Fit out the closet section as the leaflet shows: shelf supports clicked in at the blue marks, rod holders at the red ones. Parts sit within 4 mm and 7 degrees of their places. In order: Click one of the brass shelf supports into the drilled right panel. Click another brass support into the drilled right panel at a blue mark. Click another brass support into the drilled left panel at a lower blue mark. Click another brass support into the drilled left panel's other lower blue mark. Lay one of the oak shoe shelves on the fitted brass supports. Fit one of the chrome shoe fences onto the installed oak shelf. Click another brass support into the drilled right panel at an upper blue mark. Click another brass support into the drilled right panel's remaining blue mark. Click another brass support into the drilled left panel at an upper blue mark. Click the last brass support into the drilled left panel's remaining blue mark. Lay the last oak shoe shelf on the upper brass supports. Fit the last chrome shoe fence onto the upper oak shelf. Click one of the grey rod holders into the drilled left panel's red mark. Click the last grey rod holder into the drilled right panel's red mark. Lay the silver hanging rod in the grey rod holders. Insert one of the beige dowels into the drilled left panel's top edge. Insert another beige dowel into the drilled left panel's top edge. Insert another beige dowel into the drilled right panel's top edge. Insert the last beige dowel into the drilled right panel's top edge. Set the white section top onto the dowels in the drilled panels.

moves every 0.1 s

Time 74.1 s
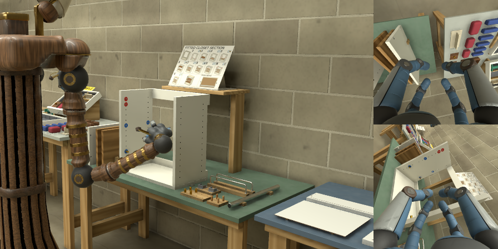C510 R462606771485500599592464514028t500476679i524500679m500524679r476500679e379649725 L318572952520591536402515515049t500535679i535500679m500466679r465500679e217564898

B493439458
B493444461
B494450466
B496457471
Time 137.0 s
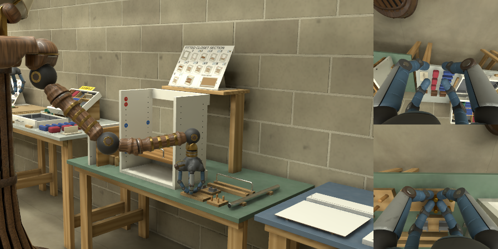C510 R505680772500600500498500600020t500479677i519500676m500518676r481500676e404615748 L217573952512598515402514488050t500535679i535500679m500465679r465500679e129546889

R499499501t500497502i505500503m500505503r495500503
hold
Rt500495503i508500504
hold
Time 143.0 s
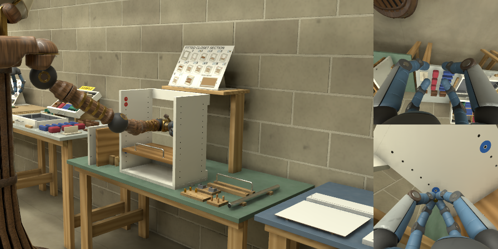C510 R509616848572500430500600500005t500488678i512500678m500512678r488500679e407599807 L217574952512598515402514488050t500535679i535500679m500465679r465500679e128546888

R501500497
hold
hold
Rm500468477r533499475
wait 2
R502500496
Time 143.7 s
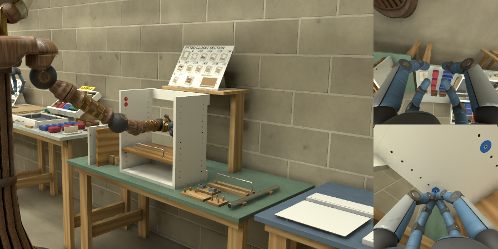C510 R509616848572500430500600500005t500488678i512500678m500512678r488500678e407600807 L217574952512598515402514488050t500535679i535500679m500465679r465500679e128546888

R506499492
R508499490
R507499491
R504499494
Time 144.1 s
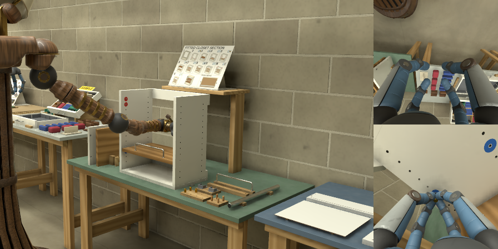C510 R512616845572500430500600500005t500488678i512500679m500512678r488500678e408600805 L217574952512598515402514488050t500535679i535500679m500465679r465500679e128546888

hold
hold
hold
R500500498
R501500498
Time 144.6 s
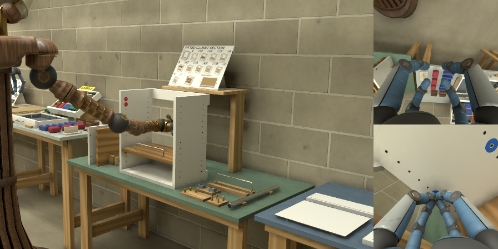C510 R512616844572500430500600500005t500488678i512500679m500512678r488500678e408600805 L217574952512598515402514488050t500535679i535500679m500465679r465500679e128546888

R502500496
R503499495
R504499495
R504499495
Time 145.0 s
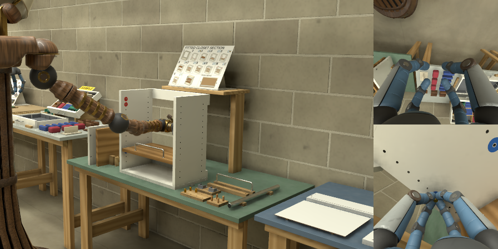C510 R514616843572500430500600500005t500488678i512500679m500512678r488500678e409599804 L217574952512598515402514488050t500535679i535500679m500465679r465500679e128546888

R504500494
R504500494
R504500495
R505500493
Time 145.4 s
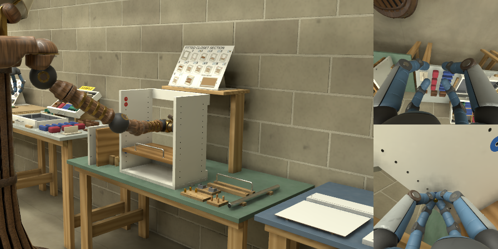C510 R515616842572500430500600500005t500488678i512500678m500512678r488500678e409599804 L217574952513598515402514488050t500535679i535500679m500465679r465500679e128546888

R506500492
R507500491
R509500490
R510500489
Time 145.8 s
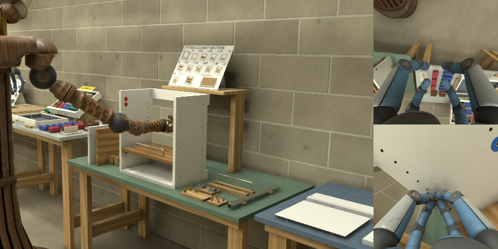C510 R515616842572500431500600500005t500488678i512500678m500512678r488500678e409599804 L216574952513598515402514488050t500535679i535500679m500465679r465500679e128546888

R501500498 B500500500
R500500498
hold
hold
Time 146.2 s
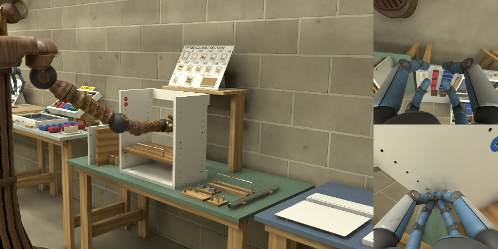C510 R515616842572500430500600500005t500488678i512500678m500512678r488500678e409599804 L217573952512598515402514488050t500535679i535500679m500465679r465500679e128546888

hold
hold
R500500497
R499500499
R498500500
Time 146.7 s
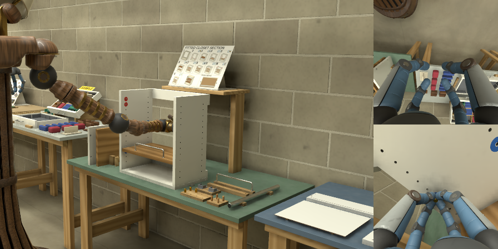C510 R515616842572500430500600500005t500488678i512500678m500512678r488500678e409599804 L217573952512598515402514488050t500535679i535500679m500465679r465500679e128546888

R497500500
R497500500
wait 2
R498500500t500512493i482500489m500483489r518500489
R498500499t500499500i499500500m500499500r501500500
Ri501500500m500501500r499500500
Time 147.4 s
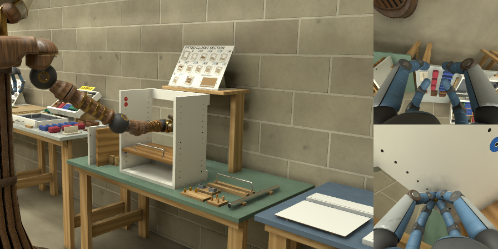C510 R514616842572500430500600500008t500486679i513500679m500513679r486500679e409600804 L217574952512598515402514488050t500535679i535500679m500465679r465500679e128546888

R498499500t500499499i501500499m500501499r499500499
R496499503t500499499i502500499m500502499r499500499
R492499506501500500500t500498499i502500499m500502499r499500499
R485500507503498501500t500491500i510500500m500509500r491500500
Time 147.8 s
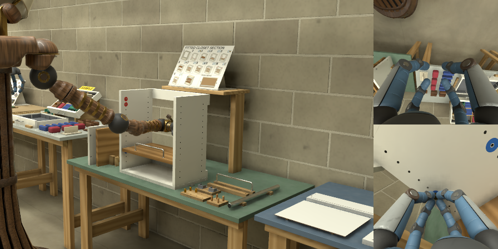C510 R512616845572501431500600501013t500483678i516500678m500516678r484500678e408600805 L217574952512598515402514488050t500535679i535500679m500465679r465500679e128546888

R479500506506496501500t500492501i509500500r492500500
R478500498510494501500t500495501
R478500490512493502500i502500501m500503501
R479500484513493502500e482533467
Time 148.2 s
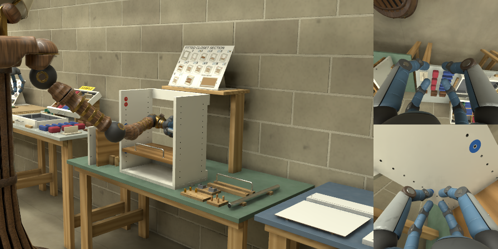C510 R502617844579514440496598517027t500477679i524500679m500524678r477500679e405609793 L217573952513598515402514488050t500535679i535500679m500465679r465500679e128546888

R476500477514494503500e475536467
R470499469514495503500
R466498464514497504500
R462499459515498505500
